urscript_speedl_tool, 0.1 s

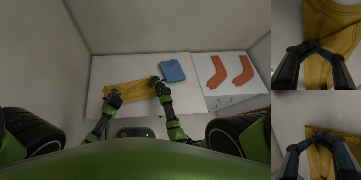R 137 850 450, -10 88 46, 29 47 -84, 0, tips 0 -3 140, 12 6 144, -12 7 144. L -140 846 297, -2 99 11, -21 -11 97, 0, tips 0 1 139, 12 -7 144, -12 -5 144. Base. Camera 1657, 0 91 40, 100 0 0

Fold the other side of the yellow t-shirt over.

speedl(in_tool([0.000, 0.013, 0.000, 0.00, 0.00, 0.00]), a=5) # right
rq_move(255) # right
set_thumb([0.000, 0.000, 0.000]) # right
set_index([0.000, 0.000, 0.000]) # right
set_middle([0.000, 0.000, 0.000]) # right
speedl(in_tool([-0.005, -0.010, -0.001, 0.00, 0.00, 0.00]), a=5) # left
rq_move(255) # left
set_thumb([0.000, 0.000, 0.000]) # left
set_index([0.000, 0.000, 0.000]) # left
set_middle([0.000, 0.000, 0.000]) # left
set_base([0.000, 0.000, 0.00])
